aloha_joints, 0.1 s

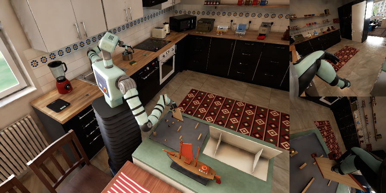R joints -5 39 -12 121 38 -79 21, 385 -327 160, 14 -36 -92, 92 38 -1, 0, tips 13 32 105, 14 42 103, 4 41 102. L joints -4 90 21 103 135 -73 42, 402 403 478, 0 -57 -82, -100 0 0, 62, tips 13 -2 105, 20 -77 106, 5 -77 106. Torso joints 454. Base. Camera -430 -1172 1164, 42 69 -58, 82 -56 -7
[-0.062, 1.566, 0.358, 1.793, 2.360, -1.275, 0.732, 0.77, 0.013, -0.002, 0.105, 0.020, -0.077, 0.106, 0.005, -0.077, 0.106, -0.083, 0.685, -0.210, 2.119, 0.656, -1.381, 0.374, 0.00, 0.013, 0.032, 0.105, 0.014, 0.042, 0.103, 0.004, 0.041, 0.102, 0.454, 0.000, 0.000, 0.000]

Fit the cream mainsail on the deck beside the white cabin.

[-0.063, 1.566, 0.360, 1.794, 2.360, -1.275, 0.733, 0.78, 0.013, -0.002, 0.105, 0.020, -0.077, 0.106, 0.005, -0.077, 0.106, -0.138, 0.792, -0.106, 2.178, 0.797, -1.391, 0.358, 0.00, 0.014, 0.051, 0.097, 0.017, 0.031, 0.099, 0.004, 0.036, 0.099, 0.454, 0.000, 0.000, 0.000]
